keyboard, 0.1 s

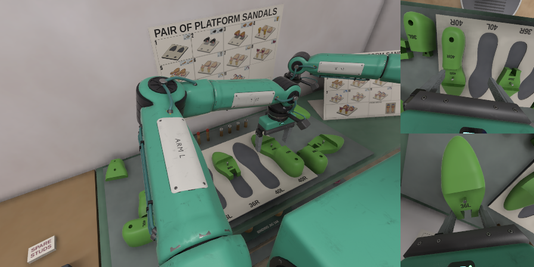R 322 505 790, -18 98 9, -37 1 -93, 54. L 219 499 541, -1 100 2, -94 0 -35, 105. Base. Camera 614, -5 62 78, 100 8 0

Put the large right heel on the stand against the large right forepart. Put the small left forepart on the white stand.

R> a19 f1 s19 q8 x9 L> a27 f1 s1 i1
